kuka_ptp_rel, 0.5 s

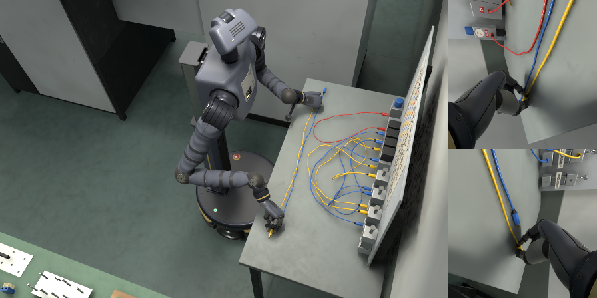R joints -30 26 12 129 -16 -66 -1, 351 -469 14, -1 -70 -71, 100 -1 0, 2, tips 16 35 124, 16 59 126, 7 45 65, -10 43 58, -22 41 53. L joints -8 22 -37 128 -43 -97 13, 370 252 15, 3 71 -70, -100 4 0, 2, tips 16 -35 124, 16 -59 126, 6 -44 65, -10 -42 58, -21 -41 53. Torso joints 744. Base. Camera 582 -1163 1689, -27 50 -82, 94 34 -11

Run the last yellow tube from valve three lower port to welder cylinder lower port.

R: PTP_REL {A1 1.42, A2 -2.40, A3 5.94, A4 5.17, A5 8.12, A6 -1.77, A7 -11.62}
R: GRIP(0.0)
L: PTP_REL {A1 2.90, A2 0.09, A3 -0.63, A4 6.30, A5 2.13, A6 -3.34, A7 -7.36}
L: GRIP(0.0)
